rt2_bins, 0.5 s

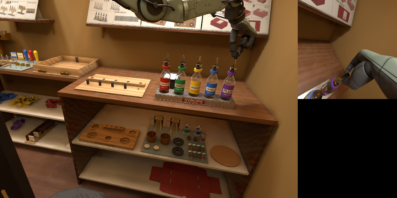R 838 -355 288, 5 -2 -100, 91 -42 5, 2, tips 20 40 148, 22 71 150, 8 53 80, -13 50 71. Base. Camera -76 -617 439, 66 60 -45, 69 -72 4

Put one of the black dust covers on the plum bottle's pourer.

0 128 128 119 128 128 128 255 128 128 128 128 128 128 128 128 128 128 128 128 128 128 128
